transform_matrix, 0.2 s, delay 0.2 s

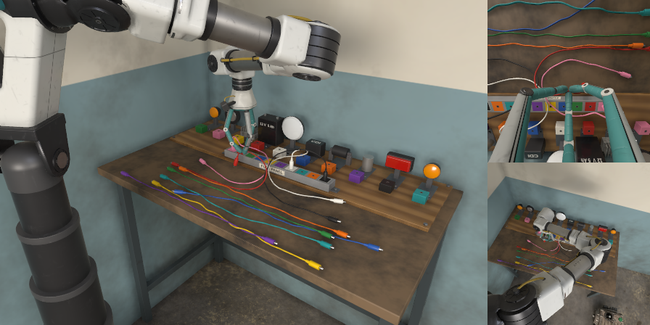R 491 -355 93, 1 -1 -100, 87 50 0, 3, tips 0 -9 198, 7 3 198, -6 3 198. Base. Camera -589 -516 608, 88 13 -46, 14 -99 -1
matrix: -0.500 0.866 0.008 0.491 0.866 0.500 -0.006 -0.355 -0.009 0.004 -1.000 0.093; gripper: 0.003; thumb: 0.000 -0.009 0.198; index: 0.007 0.003 0.198; middle: -0.006 0.003 0.198
base: 0.000 0.000 0.000

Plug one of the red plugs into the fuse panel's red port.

matrix: -0.499 0.867 -0.001 0.490 0.867 0.499 -0.001 -0.354 -0.001 -0.001 -1.000 0.094; gripper: 0.000; thumb: 0.000 -0.005 0.197; index: 0.001 0.001 0.195; middle: 0.000 0.000 0.195
